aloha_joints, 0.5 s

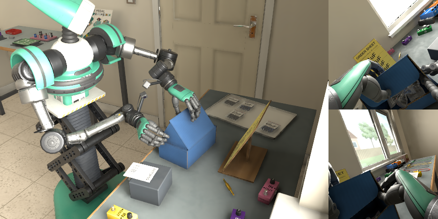R joints 33 11 -55 102 -57 -78 131, 585 -11 911, 89 25 -37, 40 -83 40, 1, tips 16 36 125, 21 53 126, 4 52 123, -12 53 121, -28 51 109. L joints 73 39 -63 109 29 -78 60, 605 99 949, 26 -1 -97, -97 2 -26, 47, tips 15 -16 125, 21 -78 126, 4 -78 125, -13 -75 122, -27 -77 109. Torso joints 212. Base. Camera 1227 -772 1598, -56 66 -49, 78 63 -4
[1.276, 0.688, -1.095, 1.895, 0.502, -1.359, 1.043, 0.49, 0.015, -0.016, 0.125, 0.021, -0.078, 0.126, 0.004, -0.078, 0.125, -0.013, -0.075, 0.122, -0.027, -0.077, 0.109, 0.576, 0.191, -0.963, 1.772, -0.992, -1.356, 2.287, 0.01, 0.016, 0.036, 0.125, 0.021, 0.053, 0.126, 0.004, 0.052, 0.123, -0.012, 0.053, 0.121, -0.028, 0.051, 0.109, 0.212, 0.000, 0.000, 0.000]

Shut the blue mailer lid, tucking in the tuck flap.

[1.267, 0.694, -1.098, 1.903, 0.483, -1.347, 1.053, 0.30, 0.016, -0.023, 0.123, 0.021, -0.073, 0.124, 0.004, -0.074, 0.124, -0.013, -0.074, 0.122, -0.027, -0.073, 0.109, 0.575, 0.195, -0.965, 1.777, -0.991, -1.353, 2.283, 0.00, 0.014, 0.042, 0.123, 0.021, 0.049, 0.124, 0.004, 0.052, 0.123, -0.012, 0.053, 0.121, -0.028, 0.051, 0.109, 0.212, 0.000, 0.000, 0.000]
